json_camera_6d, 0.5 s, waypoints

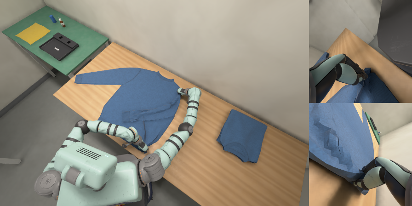R 215 -78 1167, 7 19 98, -84 -52 16, 0, tips 12 30 105, 18 39 105, 3 38 105. L -73 325 974, 0 44 90, -83 -50 24, 0, tips 11 -38 103, 17 -35 103, 2 -42 106. Base. Camera 1048, 1 -43 -90
{"right": {"position": [0.215, -0.078, 1.167], "rotation": [-0.540, 0.833, -0.118, -0.838, -0.521, 0.162], "gripper": 0.000, "thumb": [0.012, 0.030, 0.105], "index": [0.018, 0.039, 0.105], "middle": [0.003, 0.038, 0.105]}, "left": {"position": [-0.073, 0.325, 0.974], "rotation": [-0.553, 0.750, -0.363, -0.833, -0.496, 0.244], "gripper": 0.000, "thumb": [0.011, -0.038, 0.103], "index": [0.017, -0.035, 0.103], "middle": [0.002, -0.042, 0.106]}, "base": [0.000, 0.000, 0.000]}

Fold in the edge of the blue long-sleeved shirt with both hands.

{"right": {"position": [0.205, -0.093, 1.151], "rotation": [-0.540, 0.833, -0.118, -0.838, -0.521, 0.161], "gripper": 0.000, "thumb": [0.015, 0.050, 0.097], "index": [0.015, 0.027, 0.098], "middle": [0.005, 0.032, 0.102]}, "left": {"position": [-0.088, 0.311, 0.955], "rotation": [-0.553, 0.749, -0.364, -0.833, -0.496, 0.245], "gripper": 0.001, "thumb": [0.018, -0.071, 0.081], "index": [0.014, -0.016, 0.090], "middle": [0.005, -0.028, 0.097]}, "base": [0.000, 0.000, 0.000]}
